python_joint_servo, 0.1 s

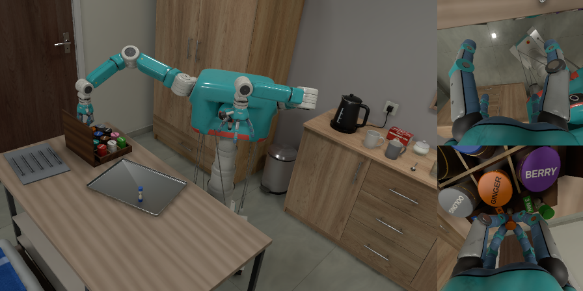R joints 88 127 -125 83 -69 61 -116, 155 -761 79, 0 -5 -100, -18 -98 5, 14, tips 0 -13 123, 14 0 123, 0 14 123, -13 0 123. L joints 113 35 -73 86 -66 97 -13, 417 31 309, 0 0 -100, 0 -100 0, 126, tips 0 73 123, 73 0 123, 0 -73 123, -73 0 123. Torso joints 423. Base. Camera 1819 7 1071, -86 -3 -51, -10 99 12
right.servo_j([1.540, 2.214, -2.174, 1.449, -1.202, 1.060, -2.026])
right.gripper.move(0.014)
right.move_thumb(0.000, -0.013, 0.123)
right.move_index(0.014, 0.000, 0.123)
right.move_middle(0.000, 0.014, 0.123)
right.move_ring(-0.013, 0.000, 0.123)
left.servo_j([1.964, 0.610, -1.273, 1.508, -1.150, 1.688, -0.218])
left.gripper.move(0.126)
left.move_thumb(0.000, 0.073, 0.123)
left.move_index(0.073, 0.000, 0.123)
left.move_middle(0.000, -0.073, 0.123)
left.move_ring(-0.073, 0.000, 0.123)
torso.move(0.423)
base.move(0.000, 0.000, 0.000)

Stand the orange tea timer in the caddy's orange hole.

right.servo_j([1.541, 2.213, -2.176, 1.447, -1.201, 1.060, -2.027])
right.gripper.move(0.000)
right.move_thumb(0.000, -0.011, 0.122)
right.move_index(0.010, 0.000, 0.122)
right.move_middle(0.000, 0.011, 0.122)
right.move_ring(-0.009, 0.000, 0.122)
